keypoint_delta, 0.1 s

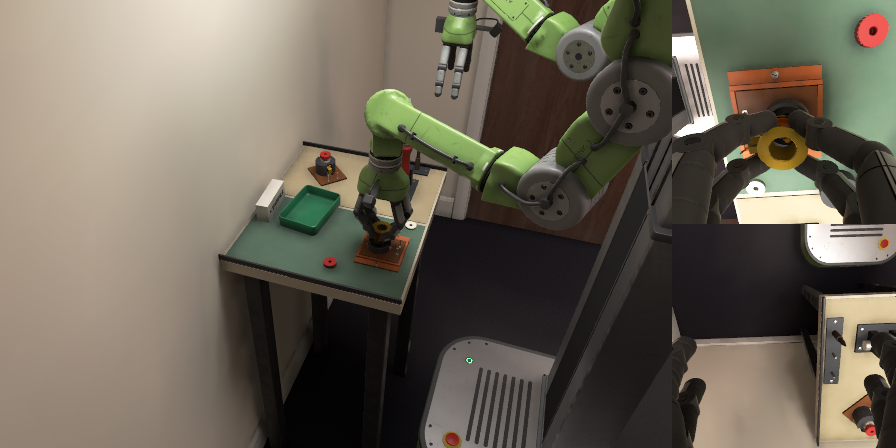R 267 556 1189, 0 100 0, -34 0 -94, 126, tips 18 -74 147, 18 74 147, -18 74 147, -18 -74 147. L 86 702 827, 0 100 0, -91 0 42, 7, tips 19 10 146, 18 -13 145, -18 -17 146, -18 15 146. Base. Camera 761, 0 64 77, 100 0 0

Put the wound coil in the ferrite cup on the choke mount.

R499500501501501499501501499 L499509501506499497493499503t499493497i500510496m500514495r500488495 B500500500
